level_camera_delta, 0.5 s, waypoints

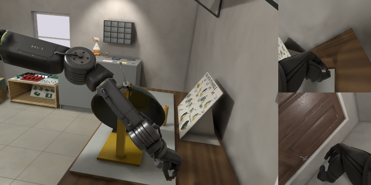R -366 29 -106, 50 77 -40, 60 -64 -48, 11, tips 14 23 91, 14 56 92, 5 36 62, -8 34 55, -17 33 50. L 142 477 549, 6 100 3, -91 7 -41, 0, tips 13 -29 105, 13 -48 106, 6 -37 56, -8 -34 50, -18 -34 46. Base. Camera 538, 3 33 94, 100 -8 0

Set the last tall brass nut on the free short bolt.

R499500500500500500501t500500500i501499500m500500500r500500500l500500499 L354378400500544500499t501493498i501508498m500500500r500500500l500500500 B500500500
